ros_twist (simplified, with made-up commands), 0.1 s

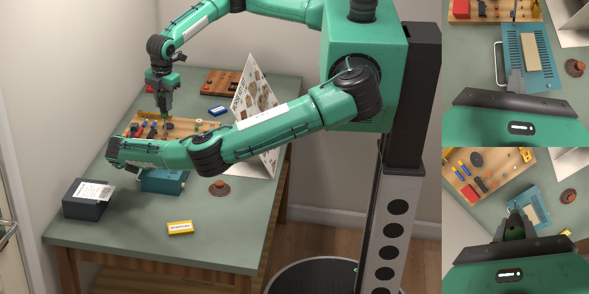R 645 -119 229, 1 0 -100, -89 45 -1, 33. L 678 23 81, -25 -66 -71, -93 36 -1, 0. Base. Camera 278 1639 1245, 8 -83 -55, -99 -10 0

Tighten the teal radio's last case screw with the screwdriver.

right_twist: {linear: {x: -0.006, y: -0.001, z: 0.001}, angular: {x: -0.04, y: 0.00, z: 2.21}}
right_gripper: {position: 0.023}
left_twist: {linear: {x: 0.000, y: 0.000, z: 0.000}, angular: {x: 0.00, y: 0.00, z: 0.00}}
left_gripper: {position: 0.000}
cmd_vel: {linear: {x: 0.000, y: 0.000}, angular: {z: 0.00}}
